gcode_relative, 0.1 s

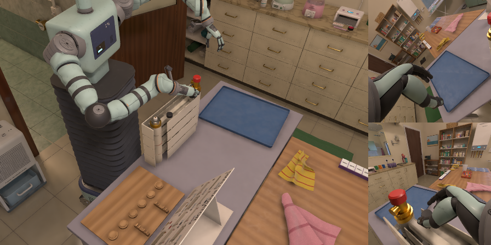R 497 11 1113, 3 74 -67, 100 -4 0, 22, tips 13 15 105, 13 63 105, 5 37 62. L 494 329 1175, 1 0 -100, -98 17 -1, 50, tips 13 -9 105, 20 -71 106, 6 -71 106. Base. Camera 821 -1034 1968, -23 68 -69, 93 36 4

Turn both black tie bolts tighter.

T1 G91 G1 X0.0 Y-0.3 Z-4.1 A0.0 B0.0 C0.0 S22.2
T2 G91 G1 X0.0 Y0.0 Z0.0 A0.0 B0.0 C0.0 S49.9
